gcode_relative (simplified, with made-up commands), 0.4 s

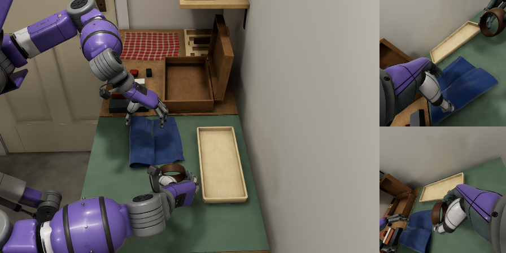R 638 -180 937, -26 89 -38, 92 11 -36, 65, tips 15 9 124, 21 88 125, 5 90 125, -12 84 122. L 554 40 922, -7 4 -100, -100 -2 7, 85, tips 15 3 124, 21 -96 125, 4 -96 125, -13 -97 122. Base. Camera 649 -789 1634, 4 75 -66, 100 -4 2

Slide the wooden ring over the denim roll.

T1 G91 G1 X0.0 Y0.0 Z0.0 A0.0 B0.0 C0.0 S50.3
T2 G91 G1 X0.1 Y-0.2 Z1.8
